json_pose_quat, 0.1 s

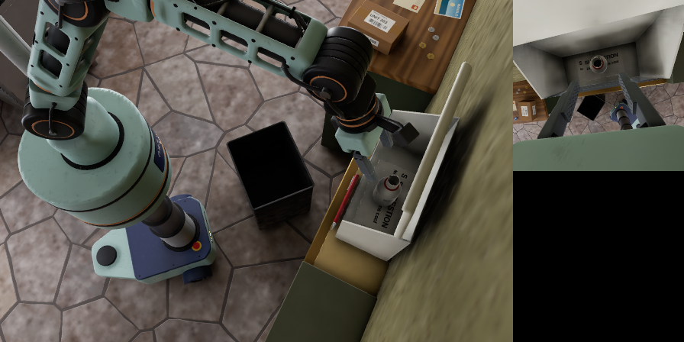R 607 -384 1527, 31 -31 -90, -71 -70 0, 60. Camera 375 -599 2189, 4 37 -93, 95 -30 -8
{"arm": {"position": [0.607, -0.384, 1.527], "rotation": [0.086, 0.900, -0.375, 0.206], "gripper": 0.060}}

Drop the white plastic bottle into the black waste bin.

{"arm": {"position": [0.611, -0.387, 1.519], "gripper": 0.059}}
